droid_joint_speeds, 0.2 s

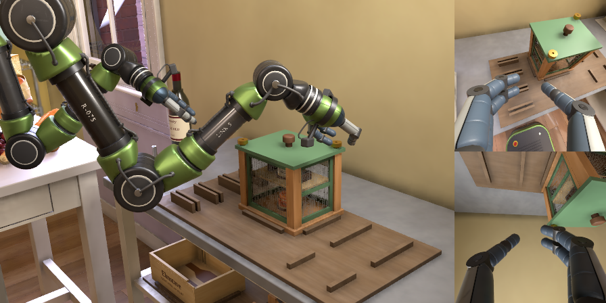R joints 29 17 113 -3 -74 -120, 628 -453 278, 67 21 -71, -30 96 1, 34, tips 0 -26 146, 12 25 147, -12 25 146. L joints -28 1 134 36 -86 94, 481 -49 274, 66 -26 -70, -35 -94 2, 34, tips 0 26 145, 12 -25 147, -12 -25 147. Torso joints 709. Base. Camera -237 -1290 688, 52 78 -34, 82 -57 -6

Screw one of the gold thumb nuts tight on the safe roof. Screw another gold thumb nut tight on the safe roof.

[0.01, 0.00, -0.01, 0.01, 0.00, 0.00, 0.73, 0.000, 0.000, 0.000, 0.000, 0.000, 0.000, 0.000, 0.000, 0.000, 0.00, 0.00, 0.01, -0.01, -0.01, 0.01, 0.73, 0.000, 0.000, 0.000, 0.000, 0.000, 0.000, 0.000, 0.000, 0.000, 0.000, 0.000, 0.000, 0.00]
